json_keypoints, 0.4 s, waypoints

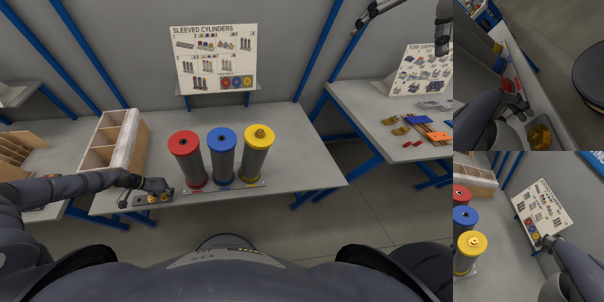R 502 -360 1368, -1 0 -100, 71 70 0, 96, tips 15 -32 111, 21 124 112, 4 125 112, -12 126 109, -30 121 88. L 379 319 750, -1 0 -100, -12 99 0, 50, tips 15 -14 124, 24 -79 125, 6 -80 125, -10 -40 66, -22 -39 60. Base. Head 0 55. Camera 123 0 1506, 57 0 -82, 0 -100 0
{"right": {"points": [502.4, -359.6, 1487.9, 460.5, -400.5, 1368.1, 542.8, -318.8, 1367.6], "thumb": [15.4, -32.1, 110.9], "index": [21.3, 124.5, 111.8], "middle": [3.5, 124.8, 112.2], "ring": [-12.0, 126.3, 109.1], "little": [-29.5, 121.4, 87.8]}, "left": {"points": [379.6, 319.1, 870.2, 374.8, 353.7, 750.1, 383.3, 284.0, 750.2], "thumb": [15.1, -14.0, 124.3], "index": [23.6, -79.1, 125.1], "middle": [6.1, -79.5, 125.4], "ring": [-9.8, -40.1, 65.9], "little": [-21.5, -38.8, 59.6]}, "base": [0.0, 0.0, 0.000], "head": [-0.001, 0.960]}

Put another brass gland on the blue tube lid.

{"right": {"points": [502.2, -359.9, 1487.8, 460.3, -400.8, 1368.1, 542.7, -319.1, 1367.5], "thumb": [15.3, -32.2, 110.9], "middle": [3.6, 124.9, 112.2], "ring": [-12.0, 126.3, 109.2], "little": [-29.5, 121.6, 87.8]}, "left": {"points": [379.3, 319.4, 858.6, 374.6, 354.3, 738.5, 383.2, 284.2, 738.6], "thumb": [15.2, -13.8, 124.3], "index": [23.6, -79.3, 125.1], "middle": [6.1, -79.9, 125.3], "ring": [-9.9, -40.2, 65.7], "little": [-20.9, -38.8, 59.0]}}
